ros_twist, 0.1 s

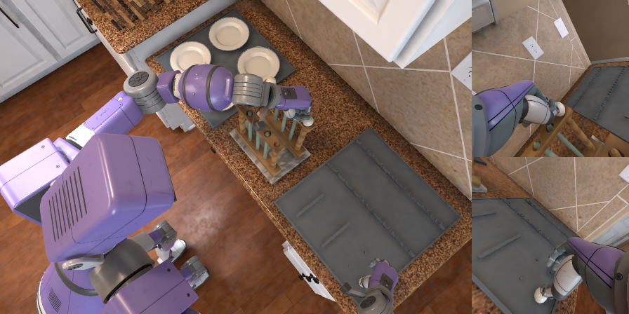R 523 -512 77, 0 0 -100, 99 10 0, 37, tips 15 21 124, 24 73 125, 6 73 125, -10 40 66. L 657 -57 284, 20 -12 -97, -84 49 -23, 0, tips 34 -65 103, 21 -42 63, 6 -40 64, -10 -38 59. Base. Camera 273 -269 1118, 19 27 -94, 74 -67 -5

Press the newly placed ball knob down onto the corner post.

right_twist: {linear: {x: -0.057, y: -0.057, z: -0.051}, angular: {x: 0.00, y: 0.00, z: -0.06}}
right_gripper: {position: 0.037}
right_thumb: {thumb_x: 0.000, thumb_y: 0.000, thumb_z: 0.000}
right_index: {index_x: 0.000, index_y: 0.000, index_z: 0.000}
right_middle: {middle_x: 0.000, middle_y: 0.000, middle_z: 0.000}
right_ring: {ring_x: 0.000, ring_y: 0.000, ring_z: 0.000}
left_twist: {linear: {x: 0.007, y: -0.070, z: 0.002}, angular: {x: 0.00, y: 0.00, z: 0.00}}
left_gripper: {position: 0.000}
left_thumb: {thumb_x: 0.000, thumb_y: 0.000, thumb_z: 0.000}
left_index: {index_x: 0.000, index_y: 0.000, index_z: 0.000}
left_middle: {middle_x: 0.000, middle_y: 0.000, middle_z: 0.000}
left_ring: {ring_x: 0.000, ring_y: 0.000, ring_z: 0.000}
cmd_vel: {linear: {x: 0.000, y: 0.000}, angular: {z: 0.00}}
